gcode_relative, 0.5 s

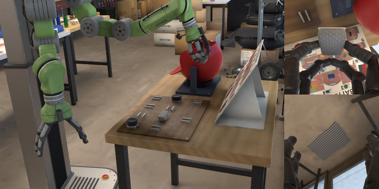R 261 -550 95, 0 0 -100, 78 63 0, 126, tips 18 -74 147, 18 74 147, -18 74 147, -18 -74 147. L 696 90 211, 38 5 -92, 38 90 21, 37, tips 19 27 146, 18 -26 146, -18 -5 142, -18 5 142. Base. Camera 730 -1446 629, -20 91 -36, 98 19 -6

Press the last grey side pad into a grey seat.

T2 G91 G1 X-1.3 Y88.1 Z64.6 A9.9 B4.9 C-9.2 S22.5
T2 M100 (index) 1.0 0.0 -1.1
